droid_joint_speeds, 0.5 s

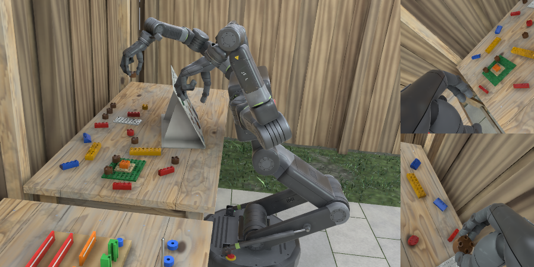R joints 136 27 -93 82 101 -70 25, 600 -41 273, 0 0 -100, 83 56 0, 24, tips 15 25 124, 24 63 126, 5 65 125, -10 43 56, -22 42 51. L joints 85 107 -8 97 116 -112 -2, 259 502 354, 0 0 -100, -98 20 0, 44, tips 15 -17 124, 23 -76 125, 6 -76 125, -10 -40 66, -21 -39 59. Torso joints 116. Base. Camera 129 1681 724, 8 -92 -38, -99 -11 6

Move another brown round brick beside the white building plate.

[-0.01, -0.01, 0.00, -0.01, 0.00, 0.00, 0.00, 1.00, 0.000, 0.000, 0.000, 0.001, -0.002, -0.002, 0.000, 0.000, 0.000, 0.000, 0.000, 0.000, 0.000, 0.000, 0.000, -0.34, 0.58, 0.20, 0.61, 0.44, 0.60, 0.67, 0.54, 0.000, 0.000, 0.000, 0.000, 0.000, 0.000, 0.000, 0.000, 0.000, 0.000, 0.000, 0.000, 0.000, 0.000, 0.000, 0.000, 0.000, 0.000, 0.000]
